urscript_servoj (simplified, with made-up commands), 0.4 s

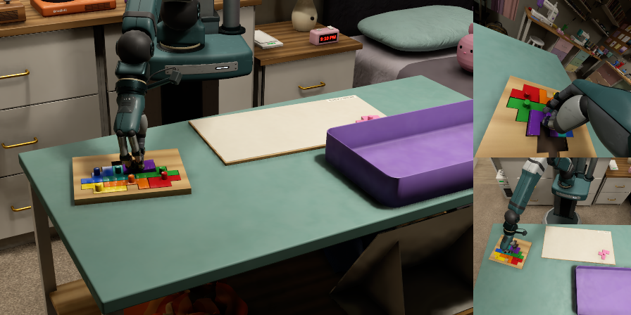R joints 17 41 82 20 12, 724 -177 36, 6 11 -99, 90 -44 0, 4, tips 14 36 124, 24 54 126, 6 55 125. Torso joints 485. Camera 2045 -248 712, -87 18 -45, 20 98 1
servoj([0.2917, 0.7116, 1.4316, 0.3416, 0.2110])
rq_move(246)
set_thumb([0.014, 0.036, 0.124])
set_index([0.024, 0.054, 0.126])
set_middle([0.006, 0.055, 0.125])
set_torso([0.485])

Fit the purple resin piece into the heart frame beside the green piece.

servoj([0.2904, 0.7199, 1.4350, 0.3303, 0.2118])
rq_move(255)
set_thumb([0.015, 0.043, 0.122])
set_index([0.023, 0.050, 0.124])
set_middle([0.006, 0.053, 0.124])
